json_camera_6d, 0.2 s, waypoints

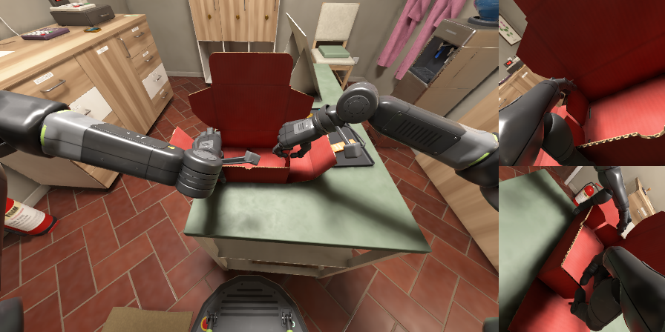R 115 -28 505, 1 47 88, -100 -4 3, 1, tips 19 34 106, 19 55 107, 6 46 63, -10 43 56, -22 42 51. L -90 -26 516, 2 32 95, 19 93 -32, 96, tips 15 26 115, 21 -120 116, 4 -123 116, -12 -121 113, -29 -117 92. Base. Head 0 41. Camera 445, 0 -62 -78
{"right": {"position": [0.115, -0.028, 0.505], "rotation": [-0.048, 0.882, -0.468, -0.999, -0.039, 0.029], "gripper": 0.001, "thumb": [0.019, 0.034, 0.106], "index": [0.019, 0.055, 0.107], "middle": [0.006, 0.046, 0.063], "ring": [-0.010, 0.043, 0.056], "little": [-0.022, 0.042, 0.051]}, "left": {"position": [-0.090, -0.026, 0.516], "rotation": [0.982, -0.187, 0.038, 0.190, 0.930, -0.316], "gripper": 0.096, "thumb": [0.015, 0.026, 0.115], "index": [0.021, -0.120, 0.116], "middle": [0.004, -0.123, 0.116], "ring": [-0.012, -0.121, 0.113], "little": [-0.029, -0.117, 0.092]}, "base": [0.000, 0.000, 0.000], "head": [0.005, 0.716]}

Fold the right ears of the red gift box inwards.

{"right": {"position": [0.119, -0.049, 0.477], "rotation": [-0.045, 0.886, -0.461, -0.999, -0.041, 0.019], "gripper": 0.006, "thumb": [0.018, 0.029, 0.106], "index": [0.018, 0.061, 0.107], "middle": [0.006, 0.044, 0.068], "ring": [-0.010, 0.041, 0.062], "little": [-0.021, 0.040, 0.055]}, "left": {"position": [-0.091, -0.022, 0.520], "rotation": [0.981, -0.190, 0.040, 0.193, 0.922, -0.337], "gripper": 0.096, "thumb": [0.015, 0.027, 0.114], "index": [0.021, -0.120, 0.116], "middle": [0.003, -0.109, 0.121], "ring": [-0.012, -0.121, 0.112], "little": [-0.029, -0.118, 0.092]}, "base": [0.000, 0.000, 0.000], "head": [0.003, 0.717]}
